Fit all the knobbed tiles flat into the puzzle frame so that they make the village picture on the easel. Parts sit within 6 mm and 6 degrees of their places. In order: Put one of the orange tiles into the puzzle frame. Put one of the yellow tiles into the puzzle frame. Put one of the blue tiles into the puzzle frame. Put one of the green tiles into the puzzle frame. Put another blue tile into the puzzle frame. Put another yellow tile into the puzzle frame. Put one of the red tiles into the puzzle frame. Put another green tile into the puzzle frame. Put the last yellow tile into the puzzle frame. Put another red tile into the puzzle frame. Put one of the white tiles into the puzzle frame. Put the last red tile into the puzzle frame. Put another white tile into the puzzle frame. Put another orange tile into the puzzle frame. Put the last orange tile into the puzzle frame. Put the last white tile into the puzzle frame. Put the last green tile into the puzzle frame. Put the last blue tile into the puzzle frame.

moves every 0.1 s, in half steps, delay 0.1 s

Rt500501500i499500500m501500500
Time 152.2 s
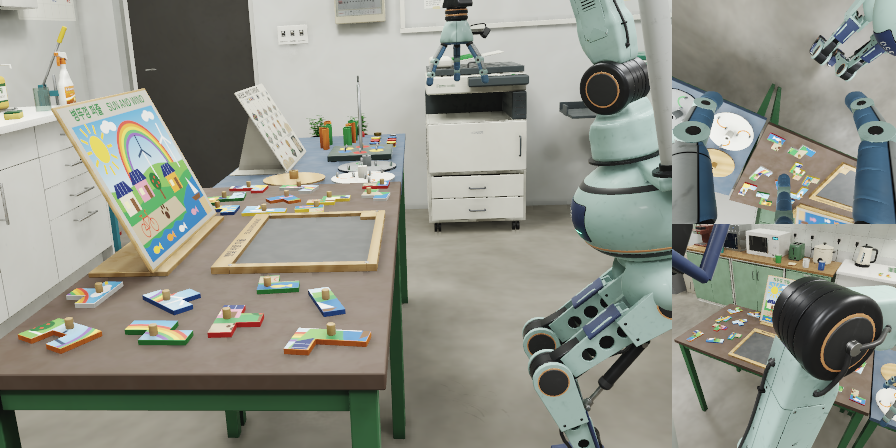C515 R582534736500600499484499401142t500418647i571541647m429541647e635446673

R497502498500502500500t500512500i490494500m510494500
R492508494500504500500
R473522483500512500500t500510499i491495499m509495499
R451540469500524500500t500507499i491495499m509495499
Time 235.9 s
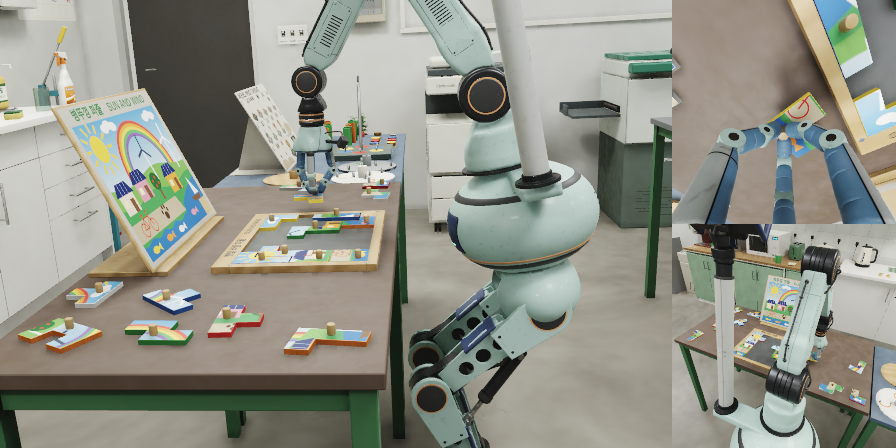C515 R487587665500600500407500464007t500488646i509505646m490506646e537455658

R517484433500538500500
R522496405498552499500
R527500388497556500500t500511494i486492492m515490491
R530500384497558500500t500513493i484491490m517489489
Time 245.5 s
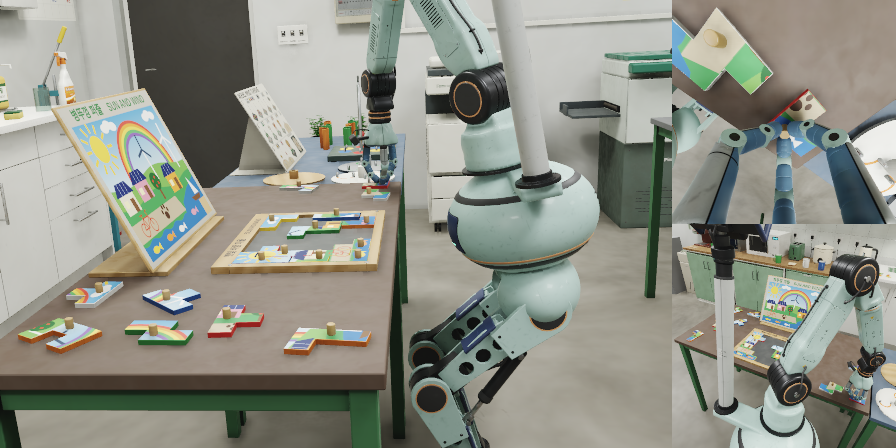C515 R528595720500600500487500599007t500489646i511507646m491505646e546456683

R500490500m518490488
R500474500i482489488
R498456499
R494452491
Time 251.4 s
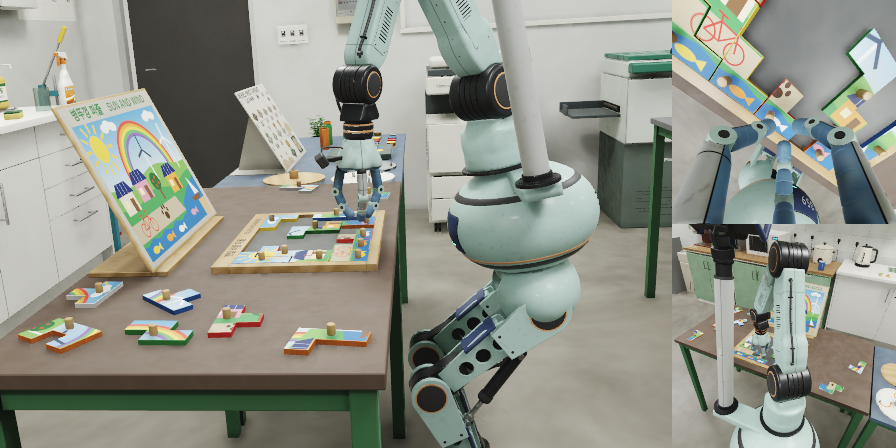C515 R510587599497600500490500600022t500481646i516510647m483510647e544453635

R467500610501524498500
R465500616500524500500
R466500619502526501500
R466500619503526500500
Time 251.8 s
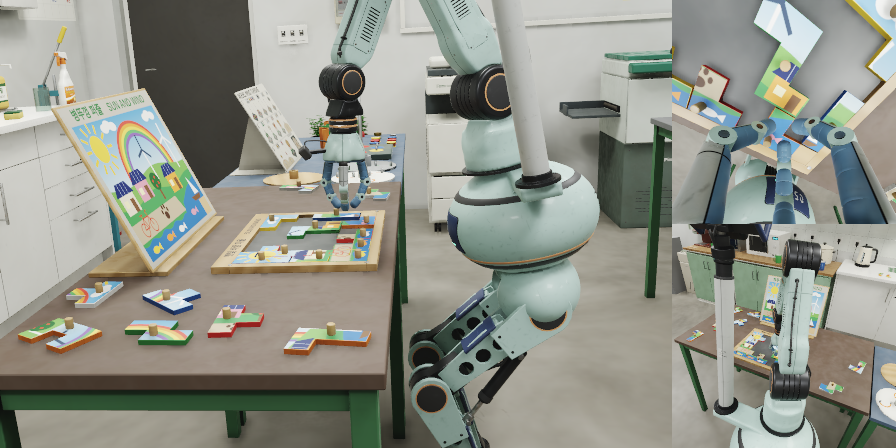C515 R503587623498600499509501600022t500481646i516510647m483510647e545451645

R465500616503524500500
R466500619503526500500
R467500617503526500500
R466500619503526500500
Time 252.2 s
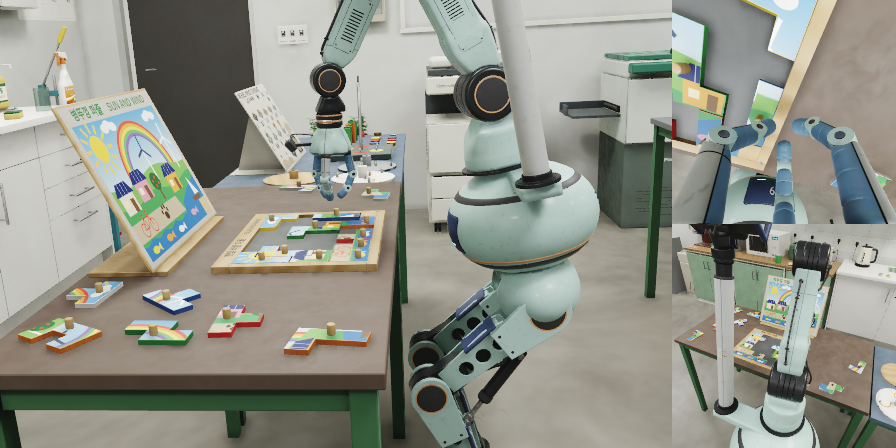C515 R497587645499600500526501597022t500481646i516510647m483510647e544451652

R466500619503524500500
R466500619503524500500
R467500617503526500500
R465500616502526501500
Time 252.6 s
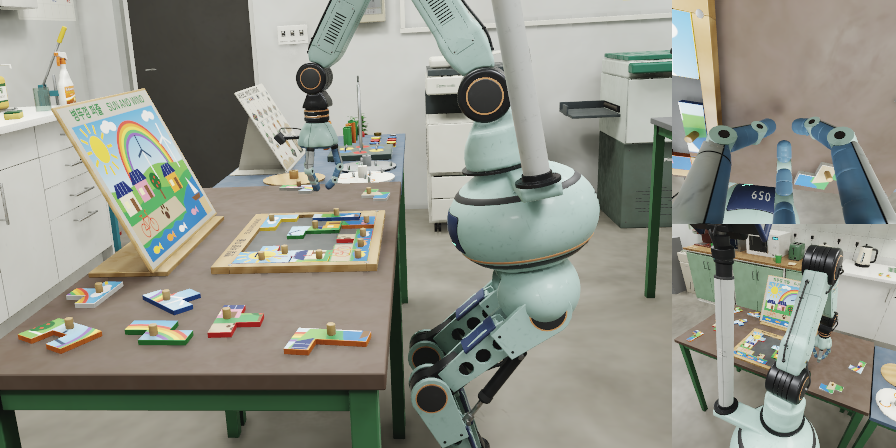C515 R489587671500600500544500590022t500481646i516510647m483510647e539454660

R464500617502524501500
R466500619503524500500
R467502617503526500500
R465502616503526500500
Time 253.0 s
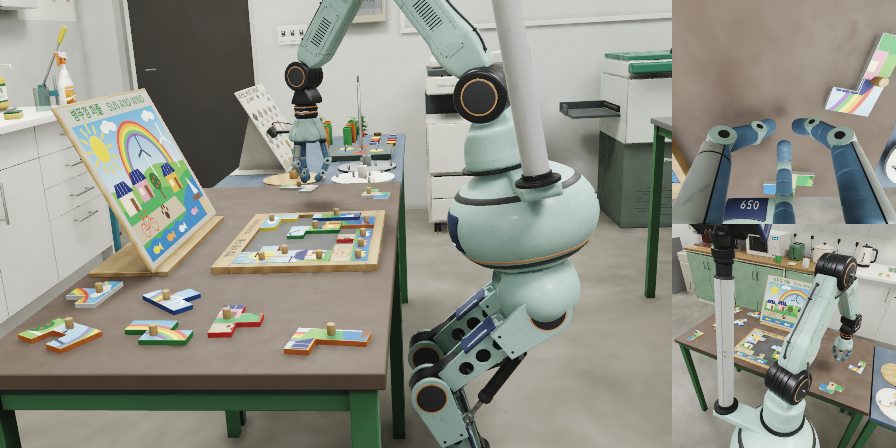C515 R481587700500600500562500578022t500481646i516510647m483510647e533459670

R468500613500524500500
R470500602500522500500
R475502586502520501500
R484508555503514500500
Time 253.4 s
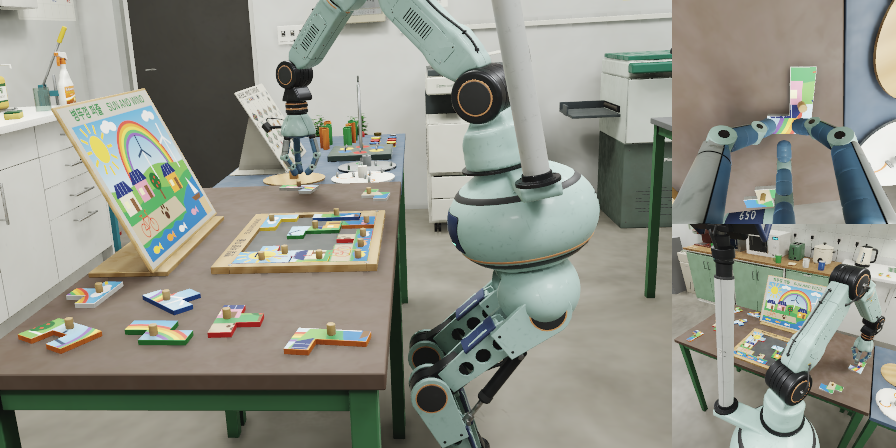C515 R474587721500600499574500567022t500481646i516510647m483510647e527467682

R493514527503508500500
R496514509
R499510502
hold
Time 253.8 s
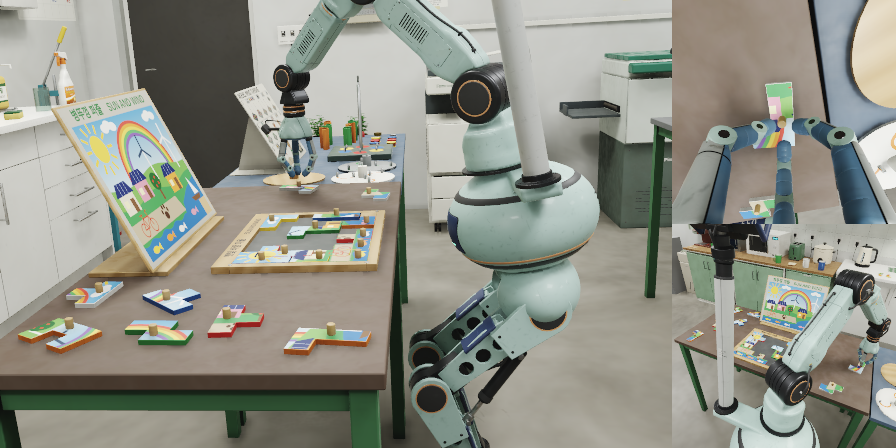C515 R472589729500600500579500561022t500481646i516510647m483510647e524472687

hold
hold
R498504499
R498510496
R498516496
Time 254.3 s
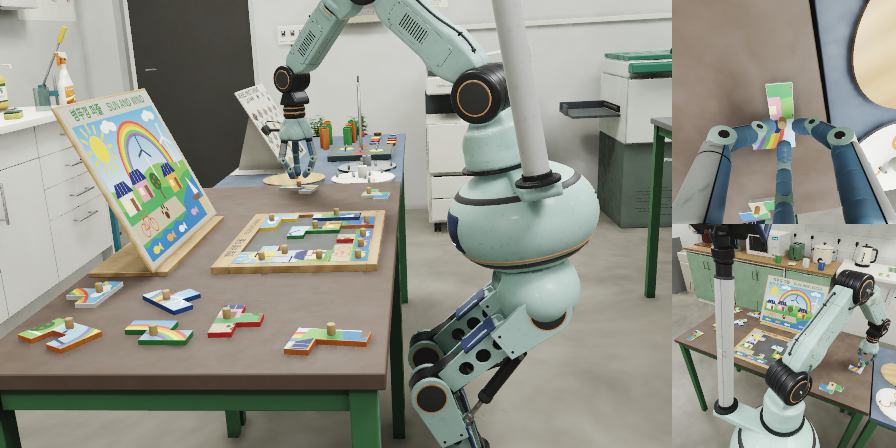C515 R472590729500600500579500562022t500481646i516510647m483510647e524472687

R498520496
R500520497
R500516500
hold
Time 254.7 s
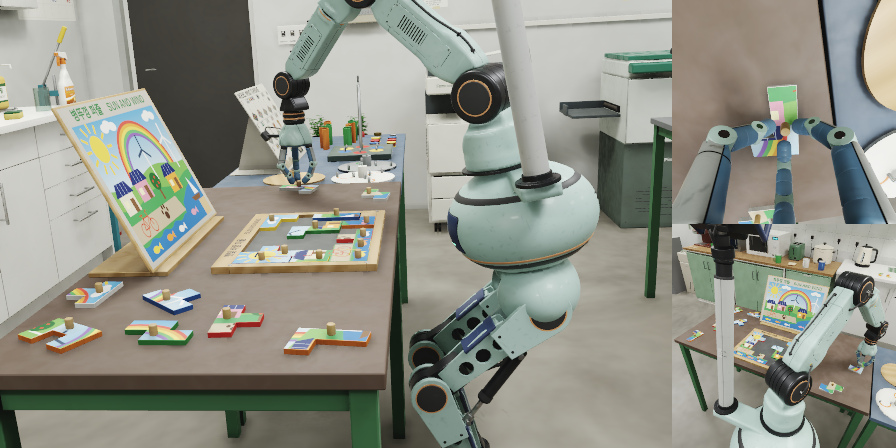C515 R472594728500600500579499562022t500481646i516510647m483510647e523474687

R500502500
hold
hold
Rt500504501i495497500m505497500
hold
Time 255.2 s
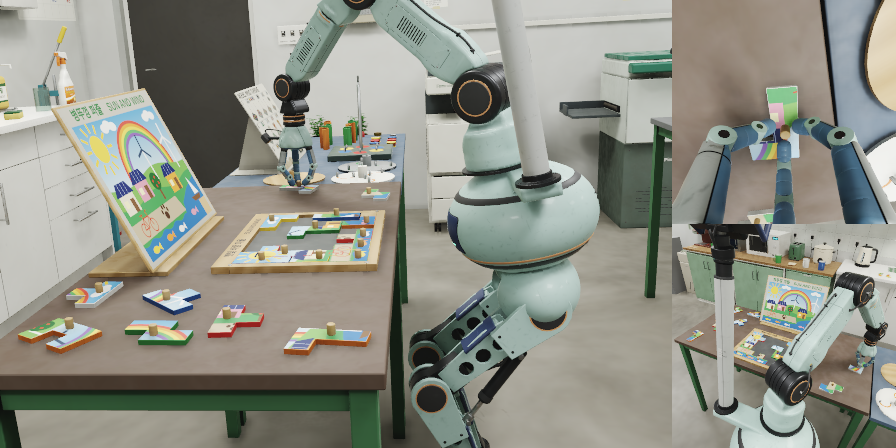C515 R472595728500600500579500562022t500481646i516510647m484510647e522474688

Rt500504501i495497500m505497500
Rt500506500i495497500m505497500
Rt500506500i495497500m505497500
Rt500506499i499500499m501500499
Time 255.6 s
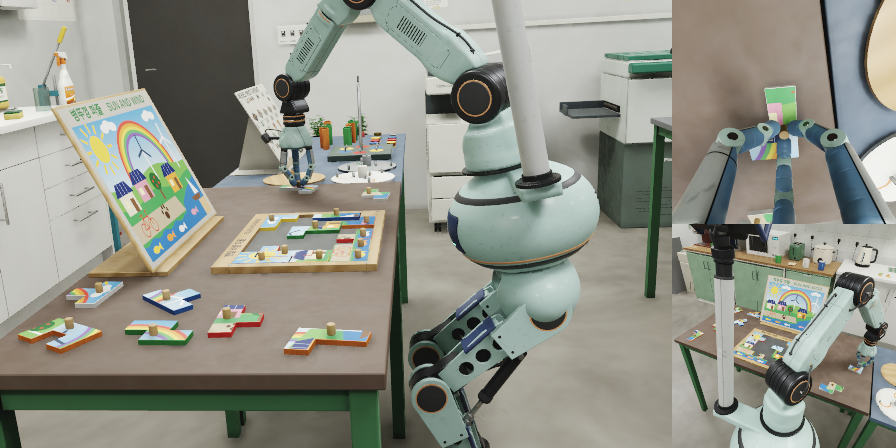C515 R472595728500600500579500562011t500486647i512507647m488507647e522474688

Rt500505497i493496496m507496496
Rt500510494i485492491m515492491
Rt500515491i479487486m521487486
Rt500516491i478487485m522487485
R500496500t500515491i479488485
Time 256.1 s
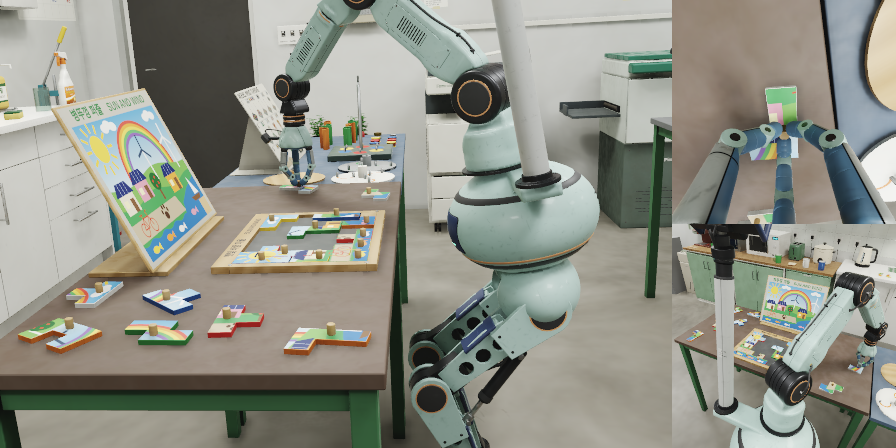C515 R472595728500600500579500562006t500489646i510505647m490506647e522474688

R500490500
R500474500
R500456500i479489486m521488485
R501450488500492500500
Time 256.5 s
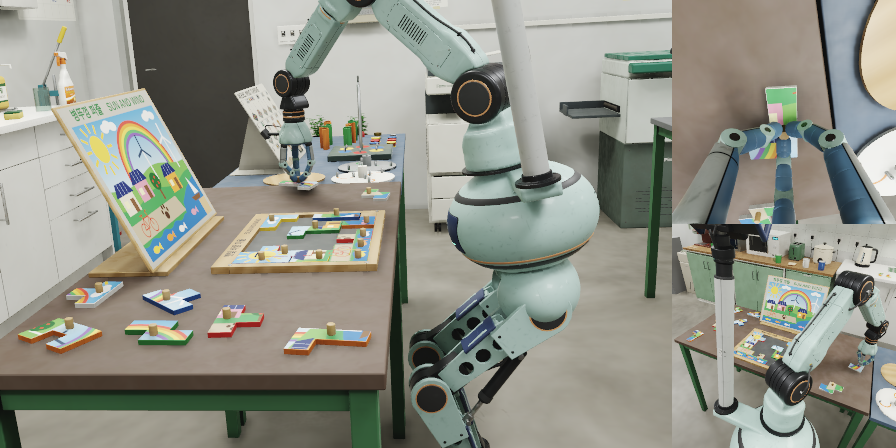C515 R472592728500600500579500562006t500489646i510505647m490506647e523473687

R503460472500480500500
R504474444498462499500
R506490413498442499500
R507498391500428500500
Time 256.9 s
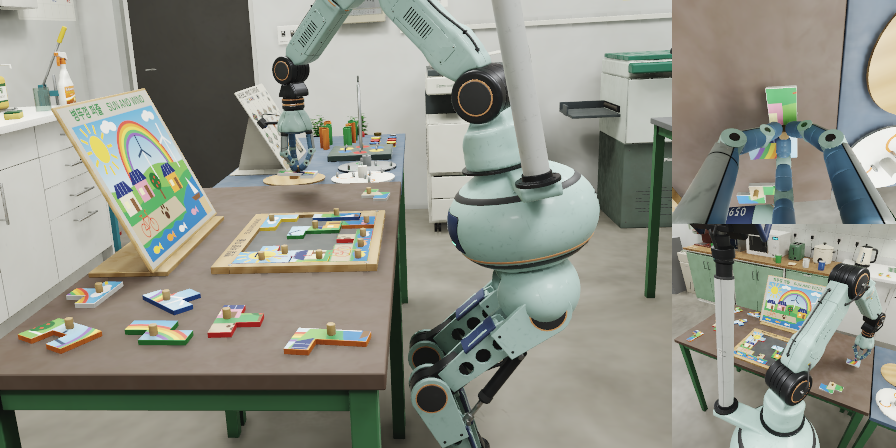C515 R472584719500600500564500577006t500489646i509505647m490505647e527467681

R508500380500424500500
R509500378500424500500
R509500378498424499500
R509500378498424499500
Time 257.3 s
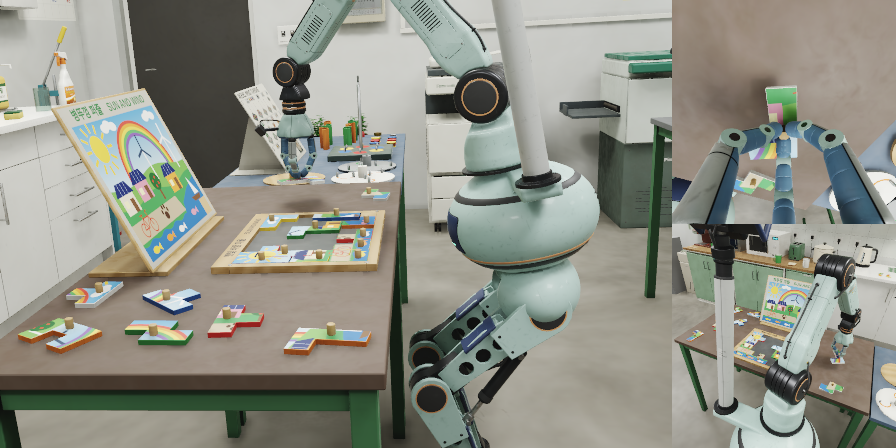C515 R475584693500600501511499599006t500489646i509505647m490505647e531460669

R509500375498424499500
R509500378498424499500
R508500377498424499500
R508500377498424499500
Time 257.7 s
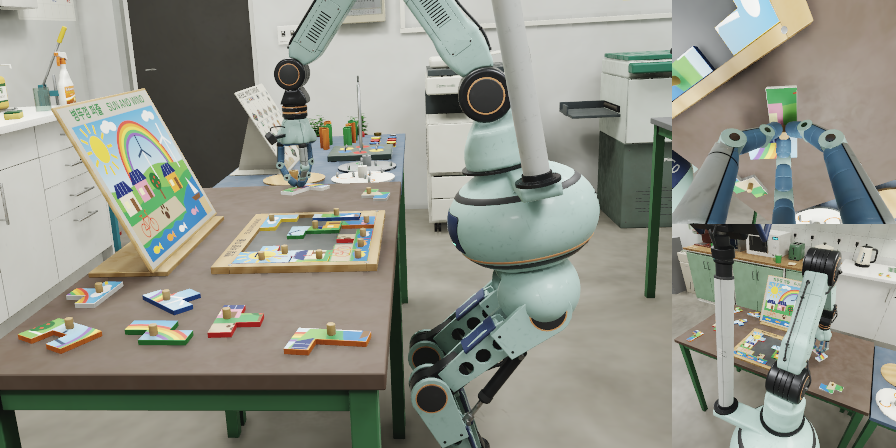C515 R477584669500600501460499592006t500489646i509505647m490505647e534456659

R508500377498424499500
R509500378497424500500
R509500375497424500500t500515492i479490486m522489486
R507500374498424499500
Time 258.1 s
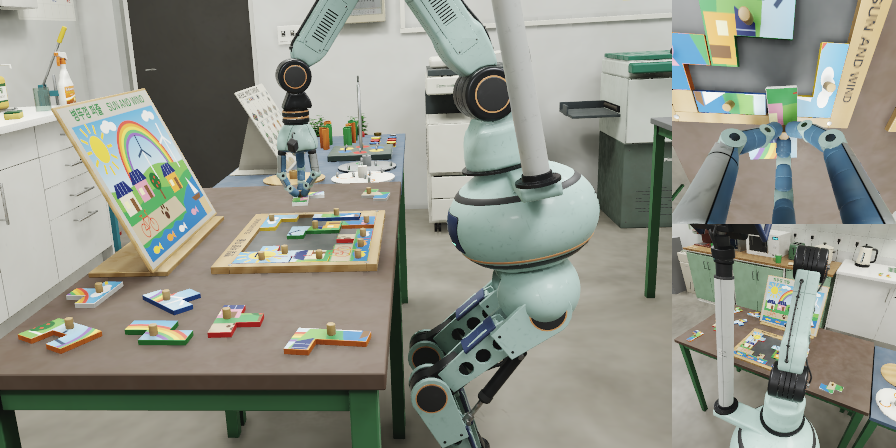C515 R479584639500600501412499548006t500489646i509505647m490505647e536456651

R508500373498422499500
R509500375498424499500
R508500377497424500500
R509500375497422500500
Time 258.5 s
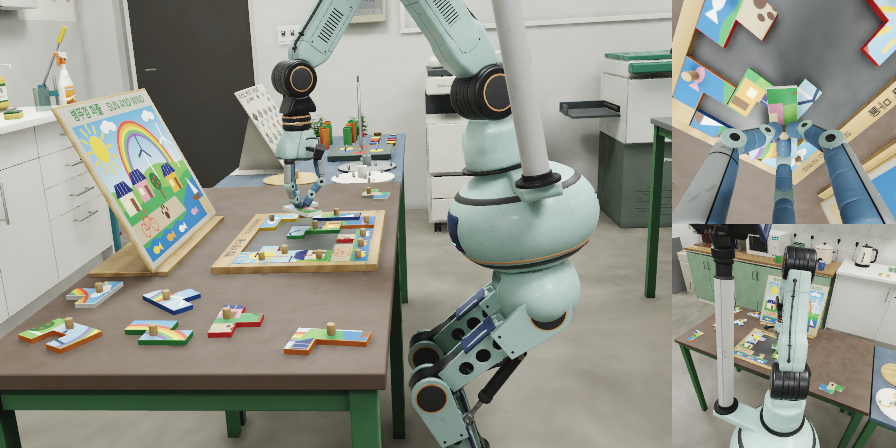C515 R481583611500600501400500491006t500489646i509506647m490506647e534457641

R509500375498424499500
R509502385500428500500
R507502401499434502500
R504510426497450500500
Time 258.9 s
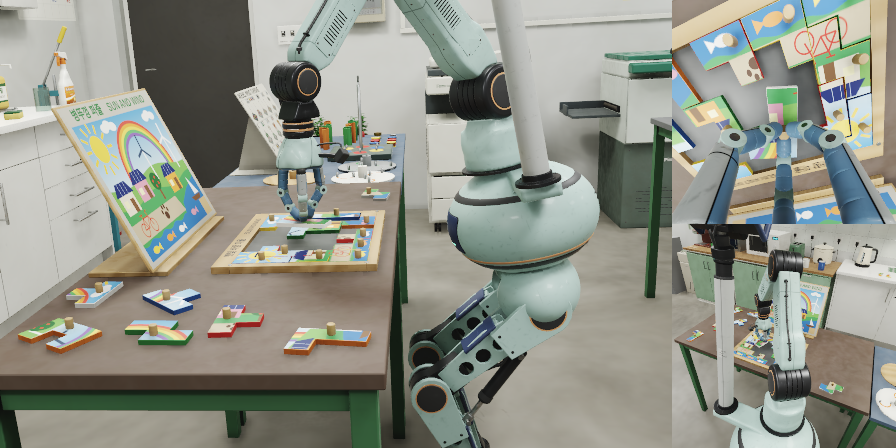C515 R483584588500600501418500443006t500489646i509506647m490506647e532462629

R502524457498470499500
R500532483498486499500
R501530496
R500518500
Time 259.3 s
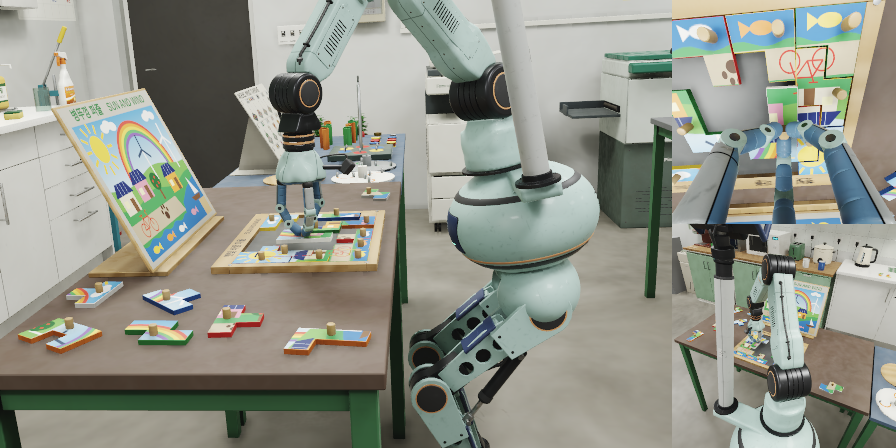C515 R484589577500600500436500423006t500489646i509506647m490506647e529466622

R500508500
hold
hold
hold
R502500501499498504500
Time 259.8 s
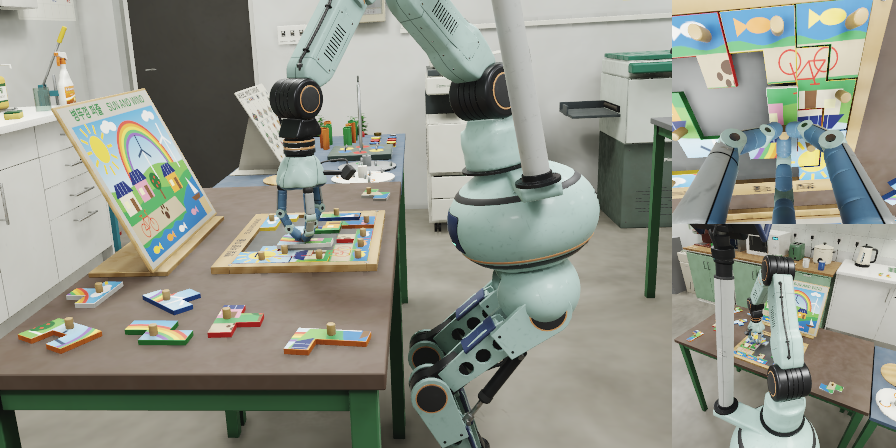C515 R484591577500600499436499423006t500489646i509506647m490506647e528467621

R503502502501494508500m523489485
R503504500
R500506500
R499508502
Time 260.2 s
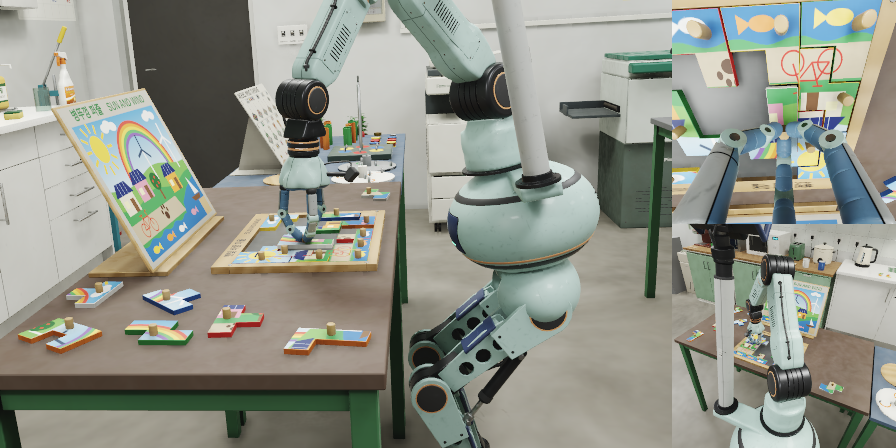C515 R484591577496600500438498422006t500489646i509506647m490506647e529467621

R500510500
R500510497
R500510497
R500506497
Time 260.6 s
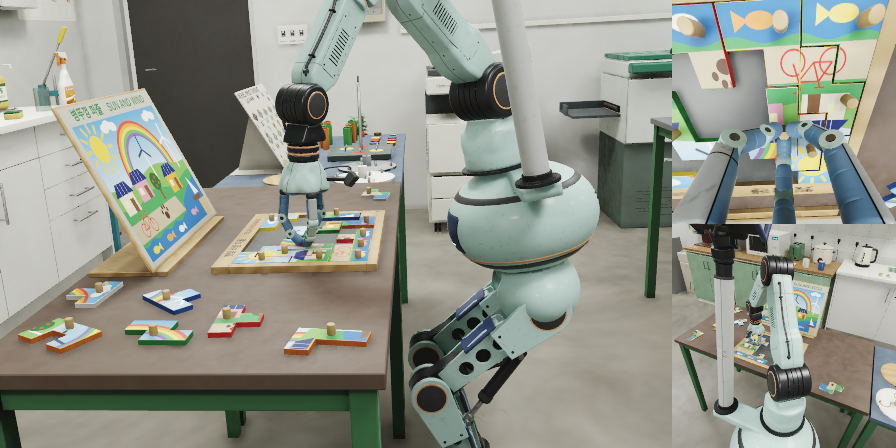C515 R484593577496600500438498422006t500489646i509506647m490506647e528468621

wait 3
Rt500507496i489495494m512494493
Rt500501500i499500500m501500500
Rt500498500i502501500m498501500
Rt500496500i503502500m497502500
Rt500492499i507504499m494504499
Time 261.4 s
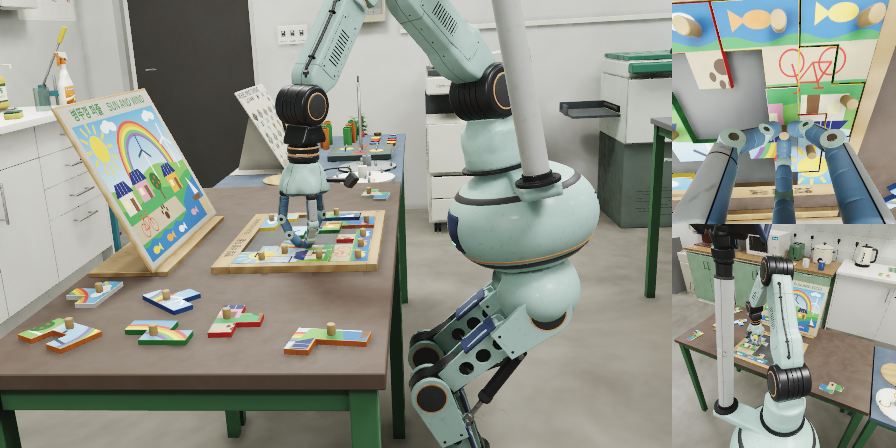C515 R484594577496600500438498422010t500487647i511507647m488507647e528468620

Rt500493500
Rt500496500i504502500m497502500
hold
R500496500
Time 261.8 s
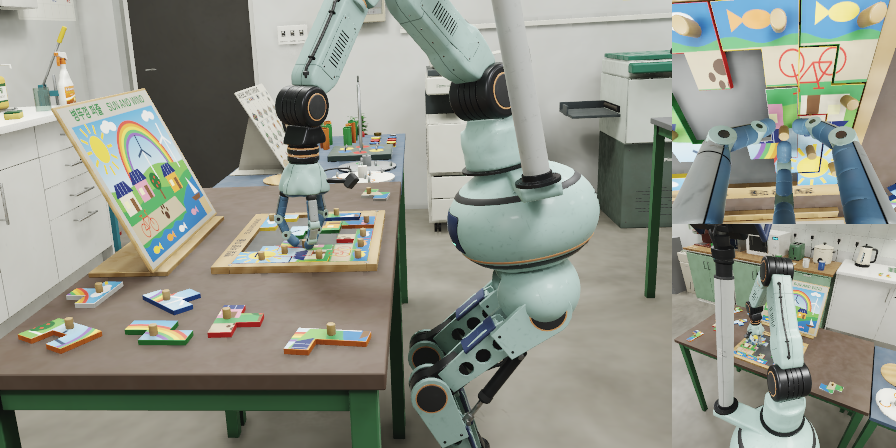C515 R484594577496600500438498422023t500480646i517510646m483510647e528468620

R500488500
R500474500
R500454500500502500500
R499448512500512500500
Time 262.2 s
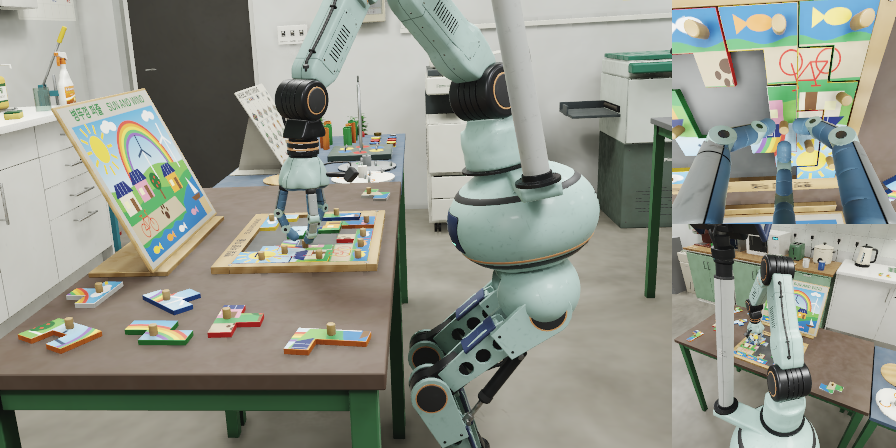C515 R484590577496600500438498422023t500480646i517510647m483510647e529467621

R497458532501526498500
R493476564500548497500
R490490599498572496500
R490498616498584496500
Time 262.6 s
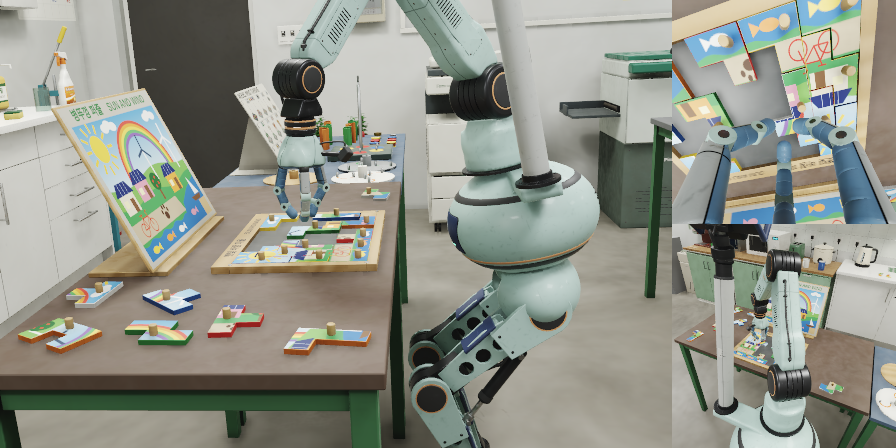C515 R483582587497600500418498442023t500480646i517510647m483510647e533461628

R491500612500584497500
R493500584500568497500
R496500549501540498500
R496500522500518500500
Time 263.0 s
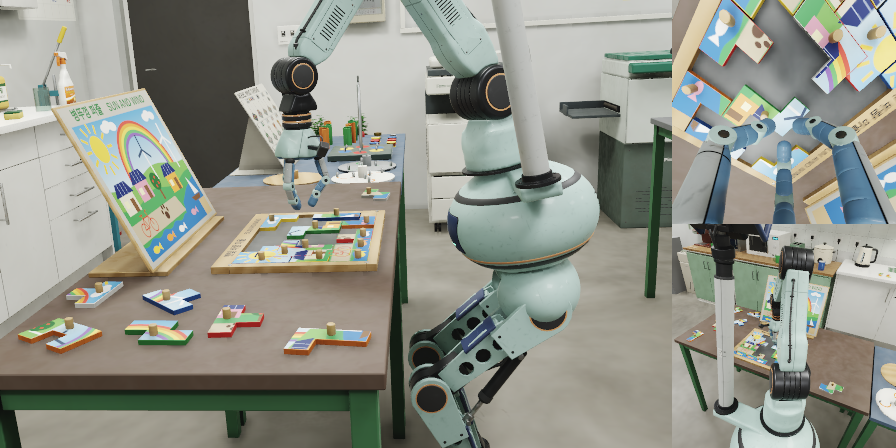C515 R482582608500600499400500494023t500480646i517510647m483510647e535458638

hold
hold
hold
hold
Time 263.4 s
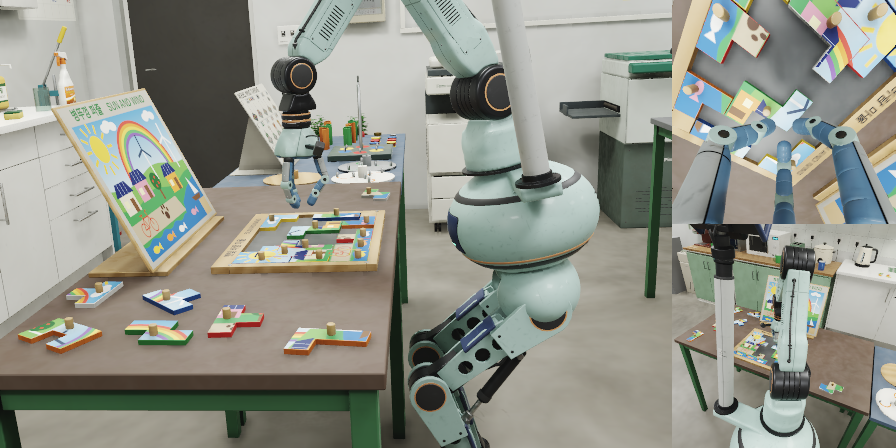C515 R481582610500600499400500499023t500480646i517510647m483510647e535457640

B500502500
B500506500
R501500498 B501509500
B501511500
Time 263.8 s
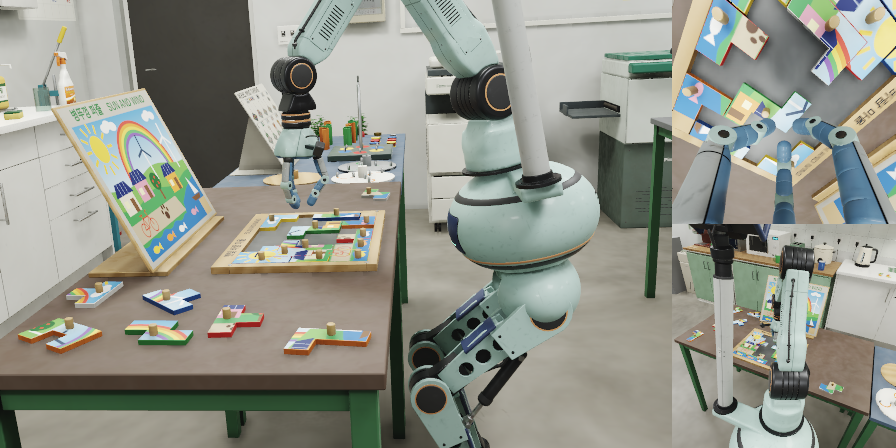C515 R481582608500600499400500499023t500480646i517510647m483510647e535457638

B501514500
B502517500
B502519500
B502521500
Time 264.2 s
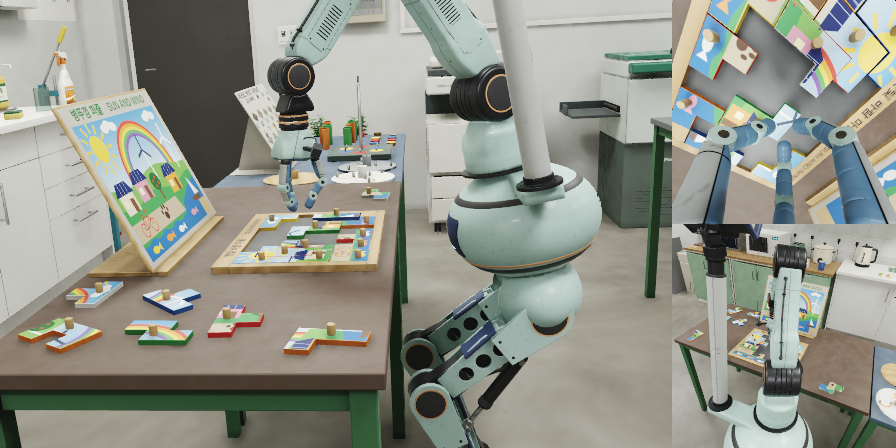C515 R480582602500600499400500499023t500480646i517510647m483510647e534457632

B503524500
R500500500 B503527500
B503529500
B503530500
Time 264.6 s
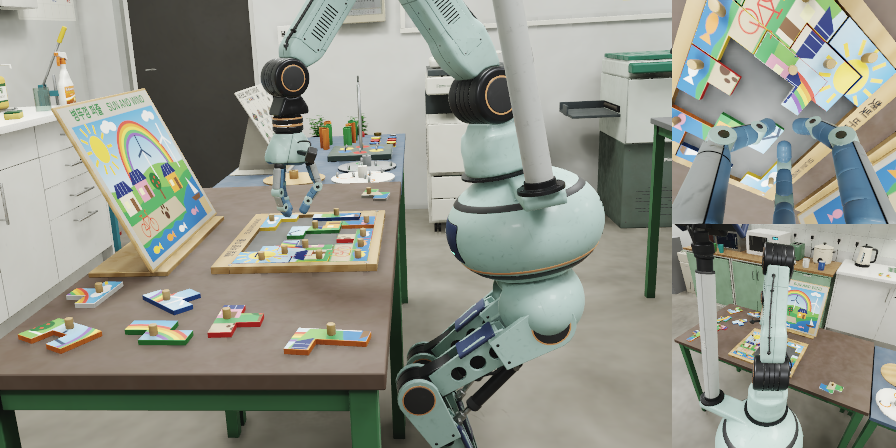C515 R478582591500600499400500499023t500480646i517510647m483510647e532457622

B504531500
B504533501
B504535501
B504536500
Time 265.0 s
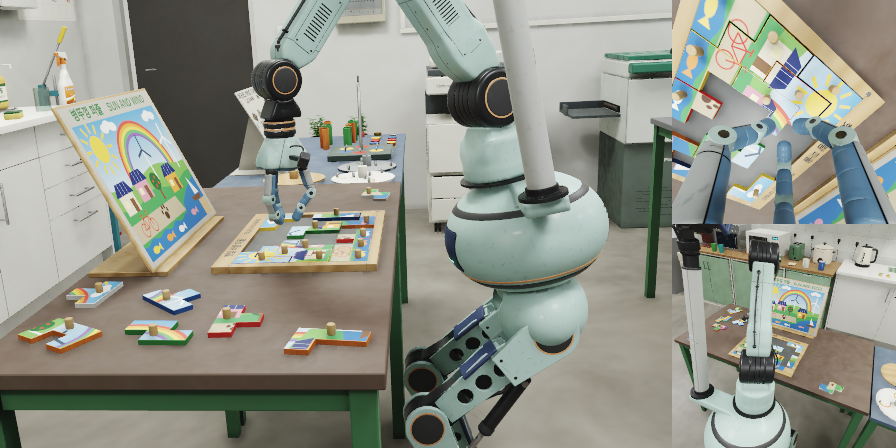C515 R475582579500600499400500498023t500480646i517510647m483510647e529457608

B504537500
B504538500
B504538500
B504539500
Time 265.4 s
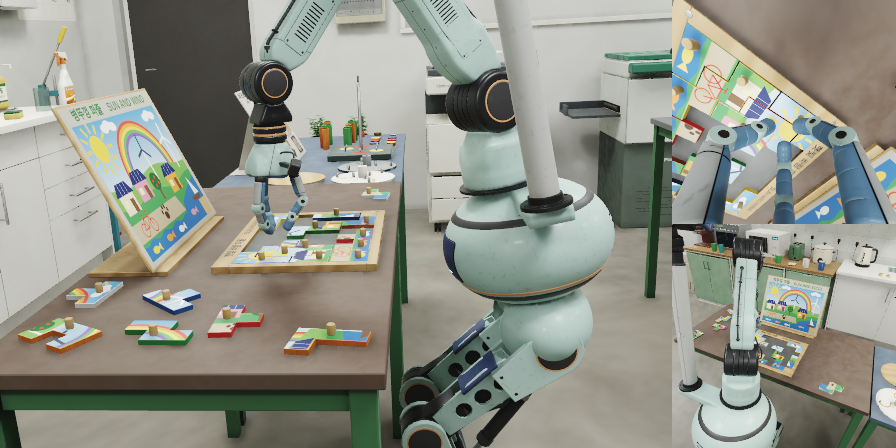C515 R472582560500600499400500498023t500480646i517510647m483510647e526457592

B504539500
B504539500
B504538500
B504538500
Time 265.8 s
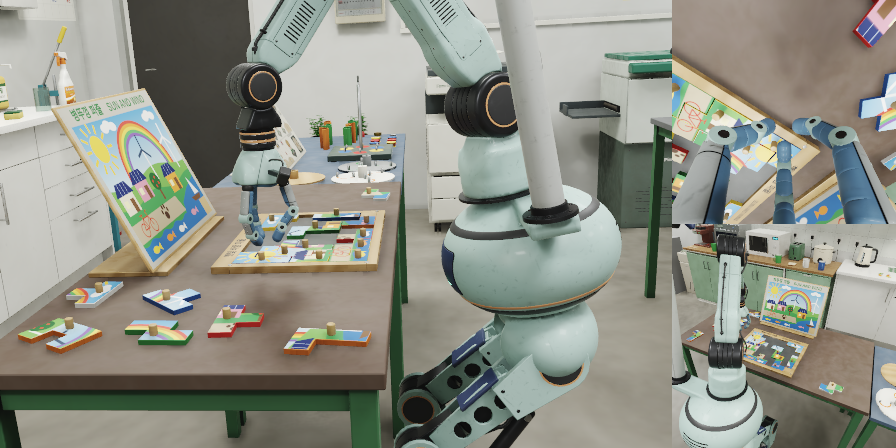C515 R469582545500600499400500498023t500480646i517510647m483510647e523457575

B504538500
B504537501
B504536501
B504535500
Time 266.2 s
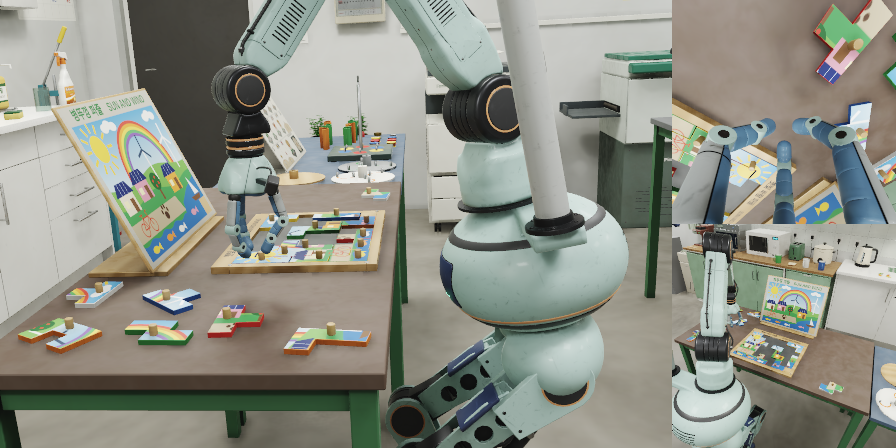C515 R466582526500600500400500498023t500480646i517510647m483510647e519457558

B503533500
B503531500
B503529500
B503528500
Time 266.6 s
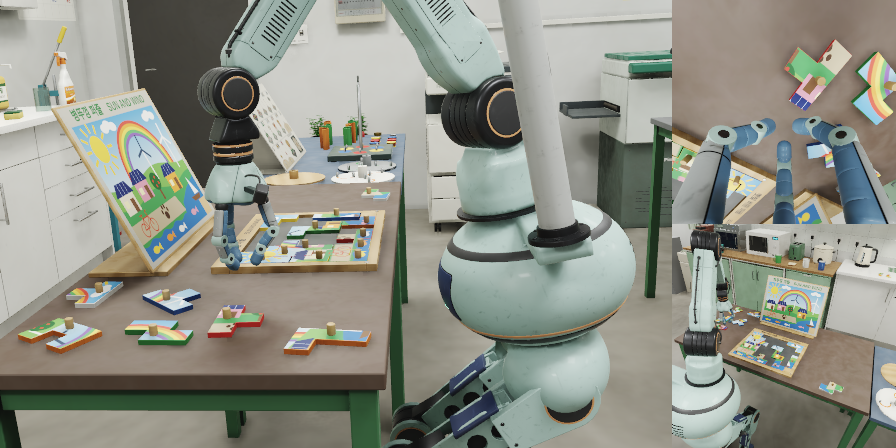C515 R463582512500600499400500498023t500480646i517510647m483510647e517457544

B503526500
B503524500
B502521500
B502518500
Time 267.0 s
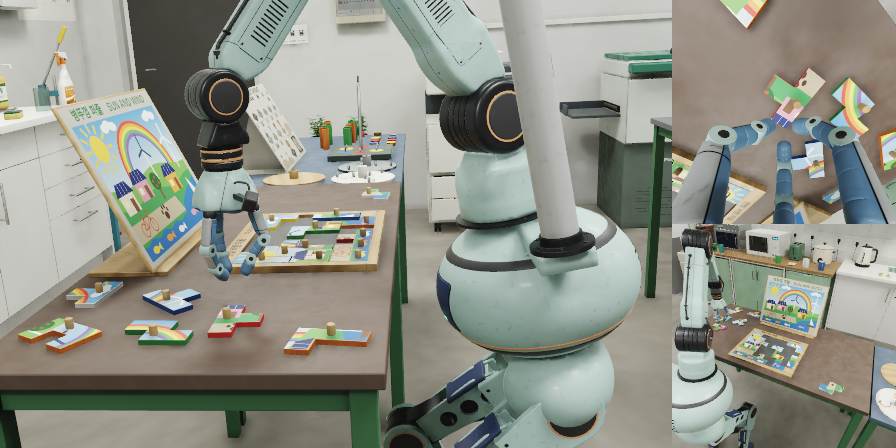C515 R461582502500600500400500498023t500480646i517510647m483510647e514457532

B502515500
B501513500
B501511500
B501508500
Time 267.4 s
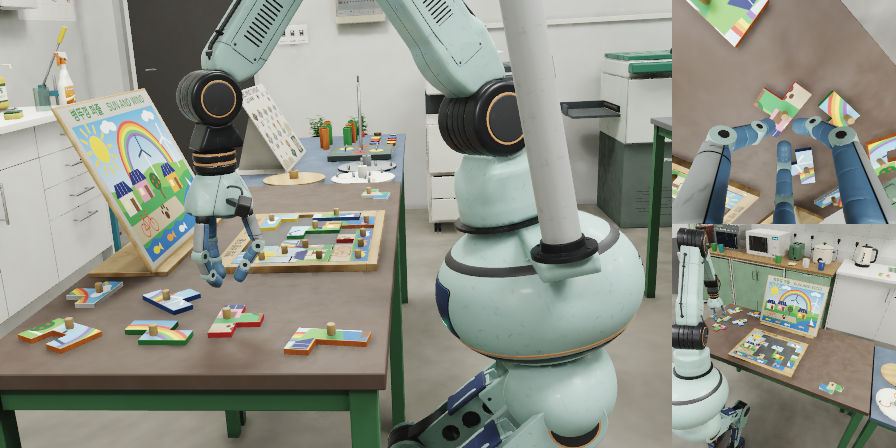C515 R459582495500600499400500498023t500480646i517510647m483510647e513457525

B501505500
hold
hold
hold
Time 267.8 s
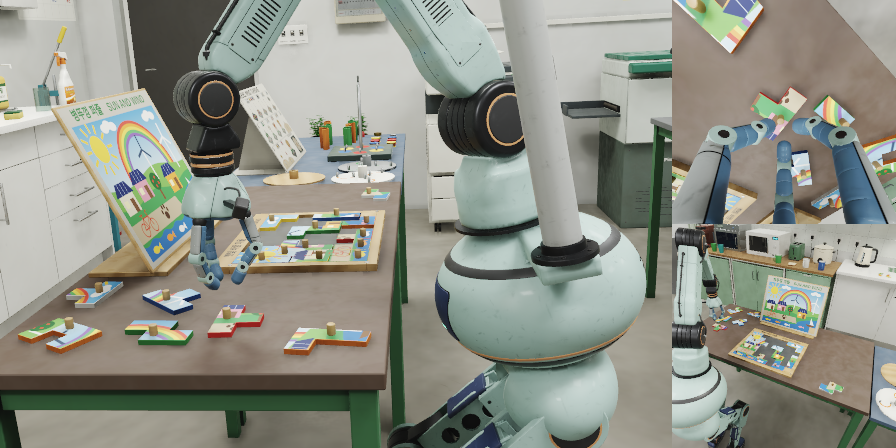C515 R459582493500600500400500498023t500480646i517510647m483510647e513457523

R499504502
R498512503500502500500
R497520508
R497526510500502500500
